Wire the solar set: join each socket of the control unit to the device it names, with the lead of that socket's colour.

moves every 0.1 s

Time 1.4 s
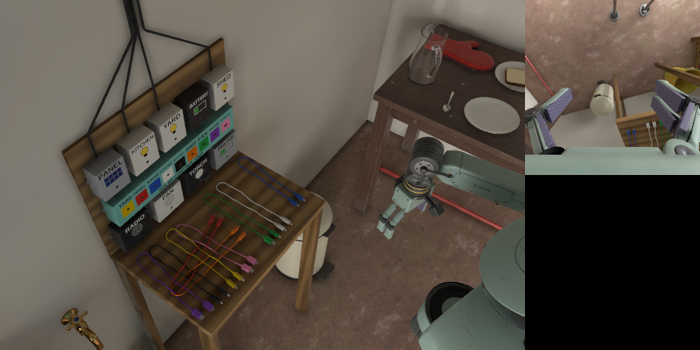C550 R589766435499600500418499443120e669724397

hold
B504499504
B514497513
B529495526
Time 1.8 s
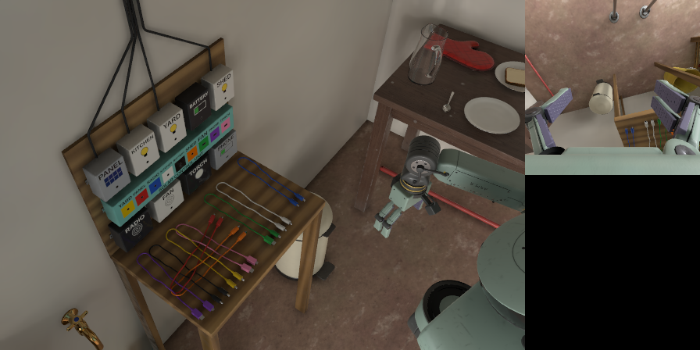C550 R585766437499600500419499441120e667724400

B543493539
B554492549
B560492555
B563492557
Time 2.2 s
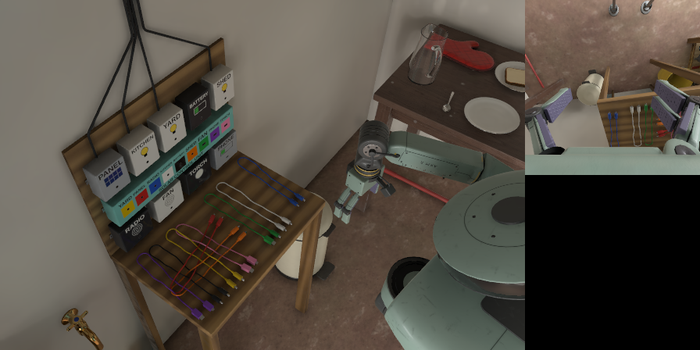C550 R562766448499600500427499432120e646724422

B562491556
B557492551
B547493543
B535495532
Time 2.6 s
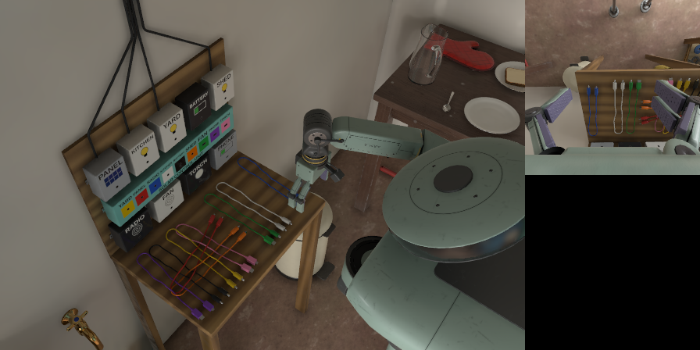C550 R528766459500600500438500421120e618724444

B519497518
hold
hold
hold
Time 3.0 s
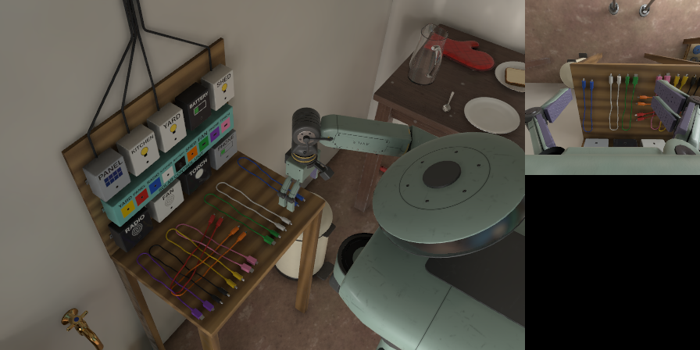C550 R524766459500600500440500420120e611724448

hold
hold
hold
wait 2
R499501498499501501500
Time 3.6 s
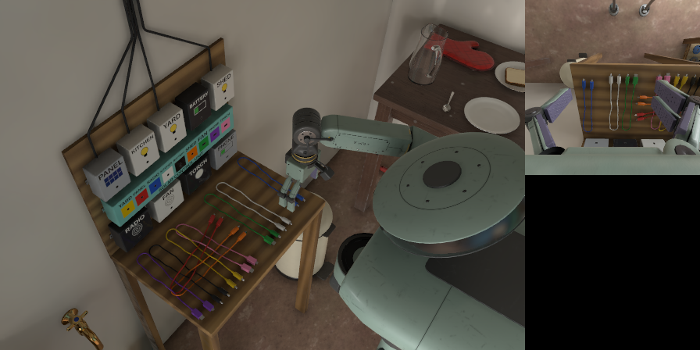C550 R524766459499600500440499420120e612724448

R497502495497503502500
R494504491495505503500
R491505488493507503500e500499500
R488505484490509504500e500498499
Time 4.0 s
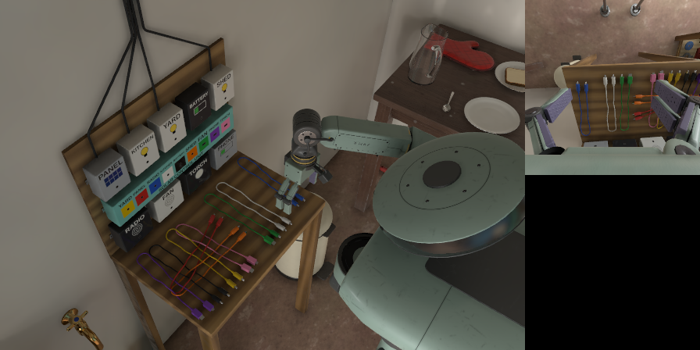C550 R522767456496600494435492424120e612725449

R485505479487512506500e501500499
R482504475485515507500e502504500
R480503472482518506500e502504501
R477501470478521506500e501505501
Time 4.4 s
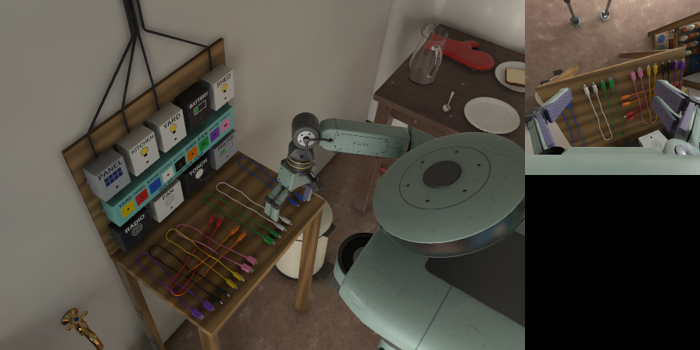C550 R515769446485596475423473442120e612725448

R475497469475523505500e502505501
R473493468472526504500e502505500
R470488468469529502500e503505500
R468483471465532500500e503506500
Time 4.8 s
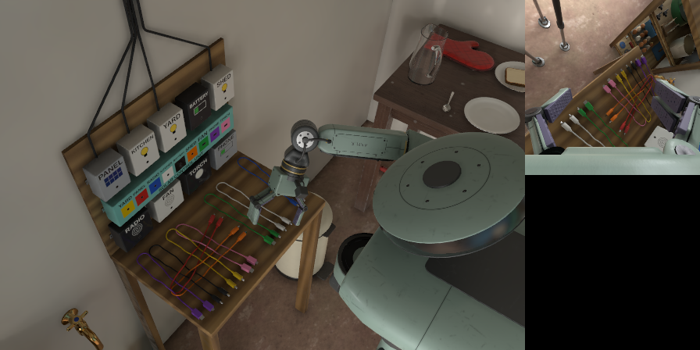C550 R504767433467580450411456487120e612726449

R466478476461534497500e503507501
R465473483456535495500e503508501
R464470491453536492500
R463467501448538490500
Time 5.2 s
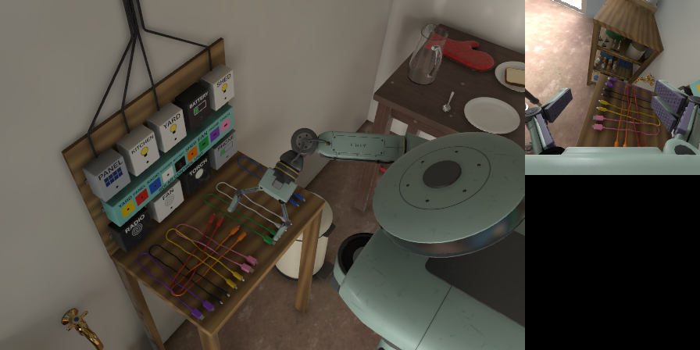C550 R489756426443548434418476552120e613728449

R464465512445537489500
R466462522441536489500e507513498
R471461529442532491500e508513497
R479462533446528494500e511516496
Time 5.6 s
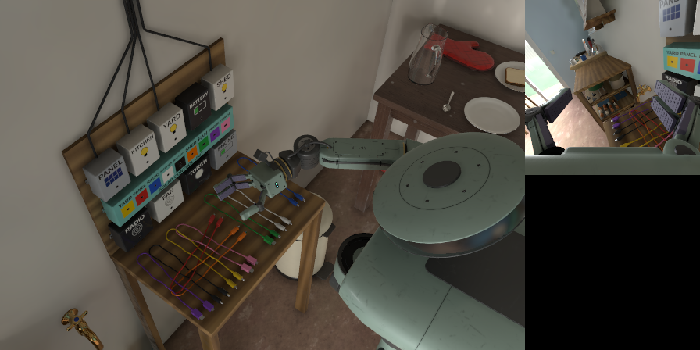C550 R476742433417510445454542578120e615732448

R486464536447526496500e513520495
R493471538448524497500e514521493
R498481540446523496500e514523492
R503489541444520495500
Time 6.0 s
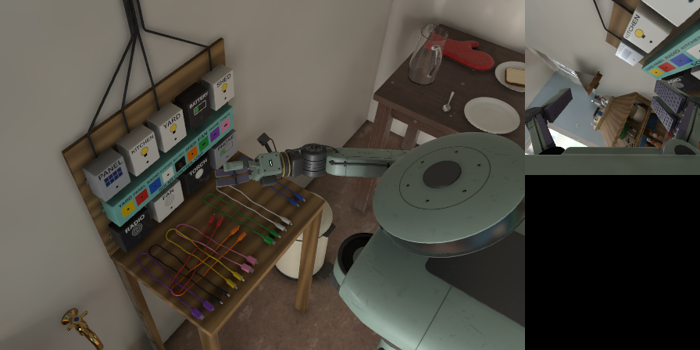C550 R472730446404489473477586545120e620739446

R509492540440518495500
R517489538437515498500
R525482535435512503500
R531479531438509507500
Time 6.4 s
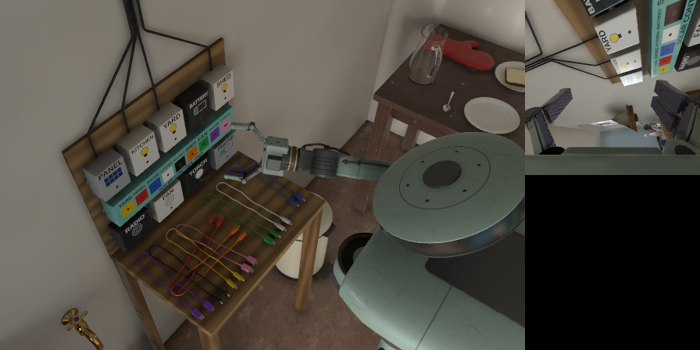C550 R478725463401487511484589457120e625752443

R533482527441508508500e507541492
R531492524444508504500e504533495
R522509519452508497500e497520502
R511525515461508489500e494503508
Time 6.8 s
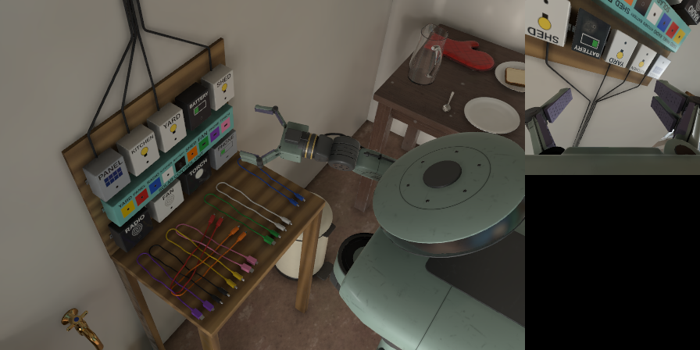C550 R490722473404499529473533410120e627765441

R503536511471508482500e493489512
R502540508477509478500e491479514
R504540506481510477500e488476515
R508536504483510477500e487476515
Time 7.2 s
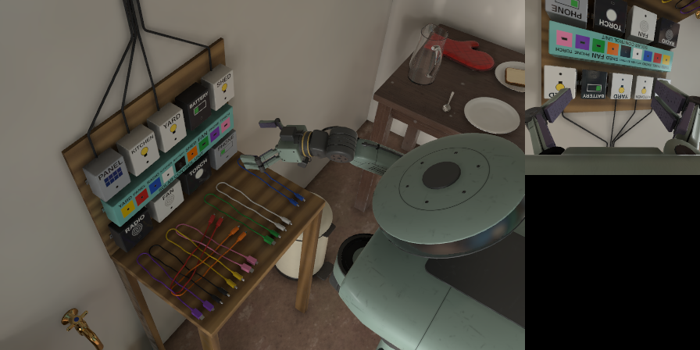C550 R491737477413536534466507406120e623759446

R512532502485510478500e487475513
R515528500486510479500e487477512
R516524499488511480500e486475511
R516521497489510480500e486476511
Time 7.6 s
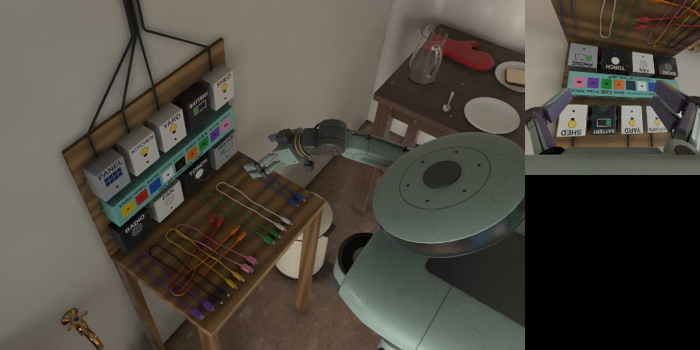C550 R497749477433565535454500411120e618750451

R516520494489510480500e486474510
R513521491489509482500e486474508
R509521489490507484500
R505519489491505487500
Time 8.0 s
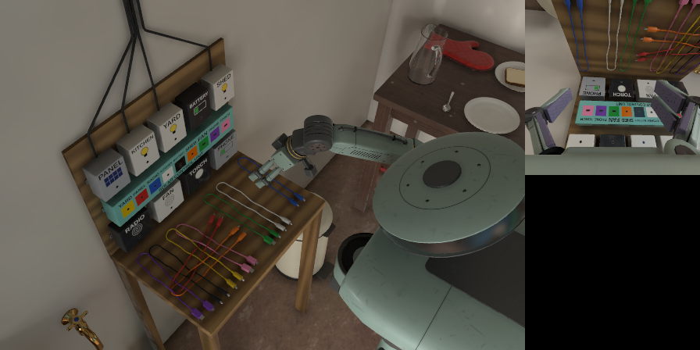C550 R502756474453583532444501417120e613740454

R503517490492504489500e489479503
R501514491494503492500e492482501
R501511493495502494500e494486500
R500508495496501496500e496491500
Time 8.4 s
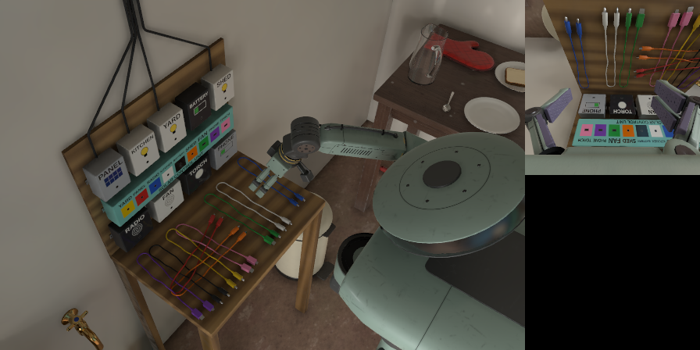C550 R503763470467591525440501420120e609733455

R500505498498501498500
hold
hold
hold
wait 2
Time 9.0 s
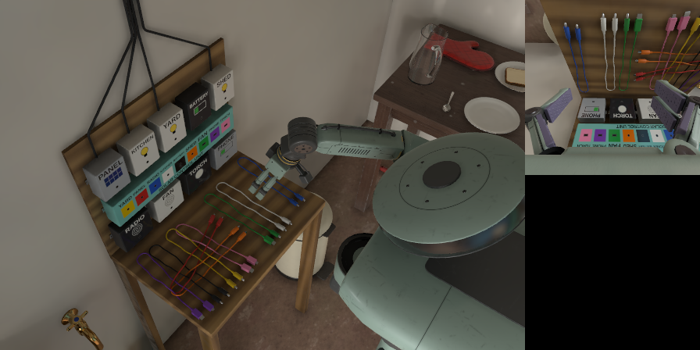C550 R503765469470593523439500420120e608732455

R501501501499497500489
R502502502499493499477
R503503502500491499500
R502503502500491499469
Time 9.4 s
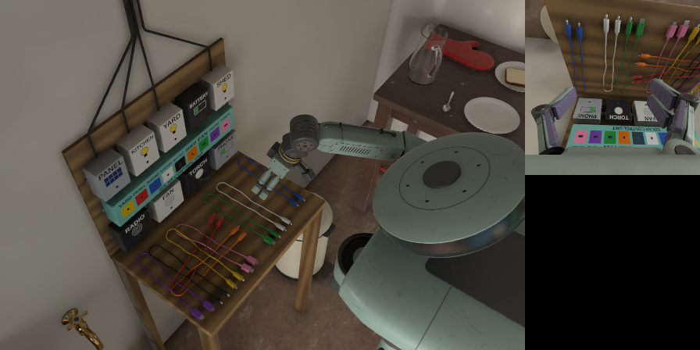C550 R504766470469593520447500415106e609735455

R502503502500491500500
R502504503500491499472
R503504503500491499500
R503503503499491499479
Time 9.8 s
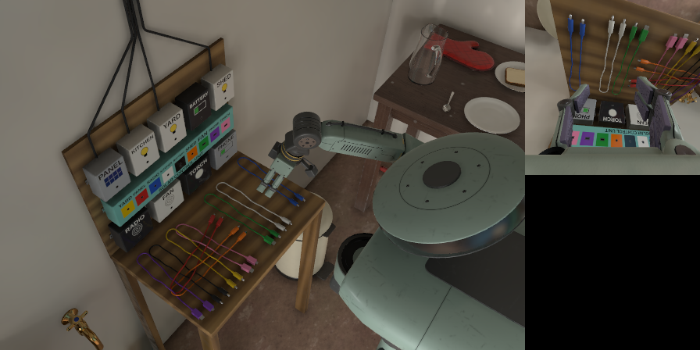C550 R505767471468593516457500410074e610739456

R503503503499491499500e502508501
R503504503500490499484
R503504503500489499500
R503504503500489499480
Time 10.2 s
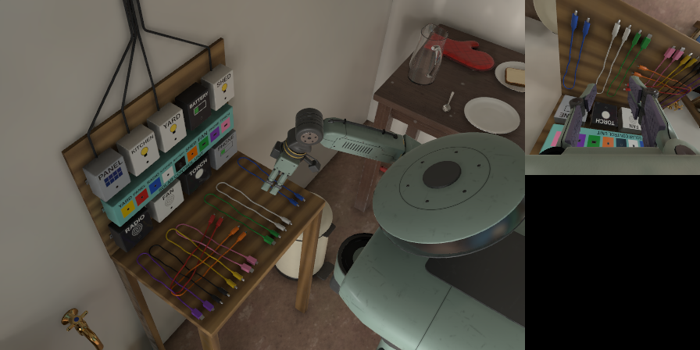C550 R506768472467594509473500404048e610743457

R503504504500488499500
R503504504500488499484e500509502
R504505504499486499500e500510502
R505506505500483498486e499511503
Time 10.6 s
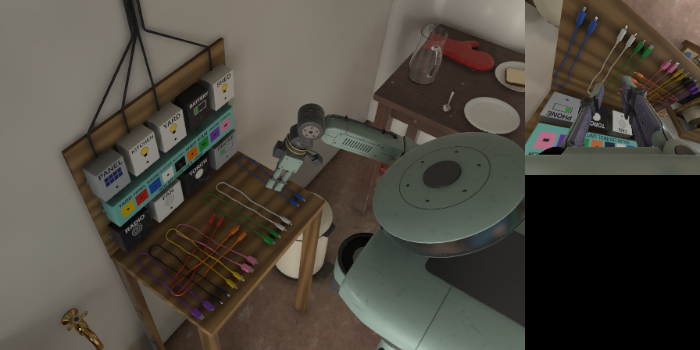C550 R508770474467594503491500400025e610748458

R507508506500477498500e495514505
R509511509500470497500e493517507
R511514511501462497500e490516508
R513516513502456496500e493500505
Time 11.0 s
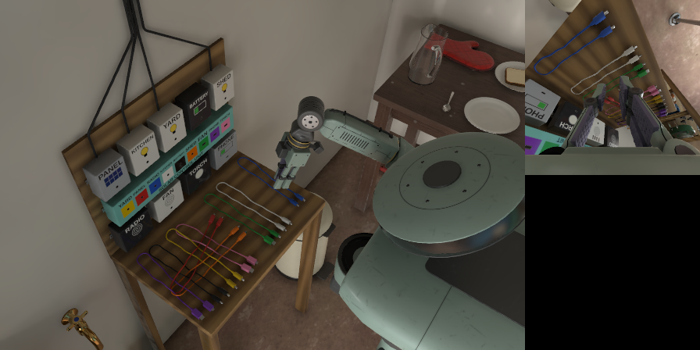C550 R512775478472595489536500407022e607754460

R514516514502453496500e496485502
R515516515503452497500e494472501
R514516514503452498500e494475501
R514517515504452498500e492474501
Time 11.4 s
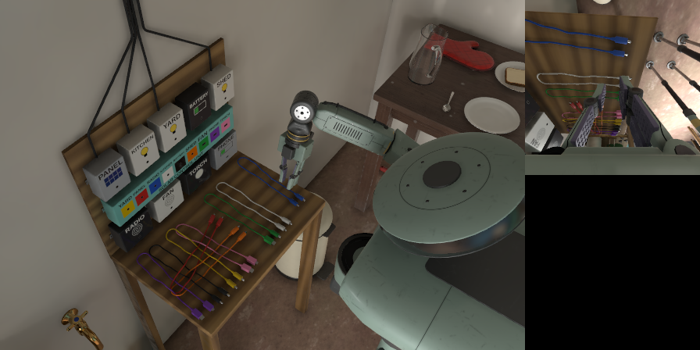C550 R517782483487597478586500449022e605746461

R514516515504452498500e492476501
R515516515505453499500e492481501
R514515515505453500500e494488501
R514516515504453500500e496491500
